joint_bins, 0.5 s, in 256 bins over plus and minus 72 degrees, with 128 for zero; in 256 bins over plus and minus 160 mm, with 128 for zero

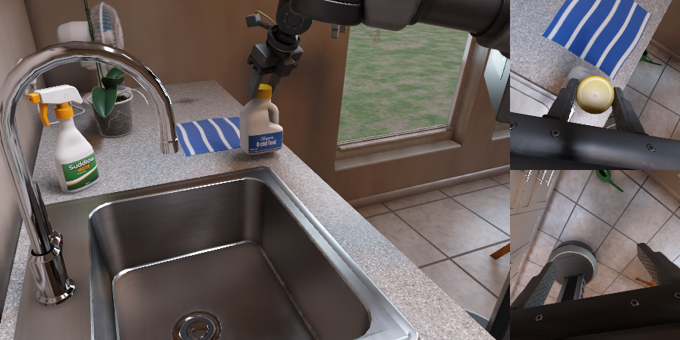R joints 128 36 -132 86 -75 31 132, 565 -386 1140, 0 0 -100, 0 -100 0, 110. L joints 101 33 -93 104 -70 -10 134, 615 161 1085, 43 -22 -88, -45 -89 0, 47. Torso joints 784. Camera 266 993 1357, 35 -81 -47, -92 -40 0

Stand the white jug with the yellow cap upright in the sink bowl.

128 128 128 128 128 128 128 255 131 128 130 127 125 131 128 94 128
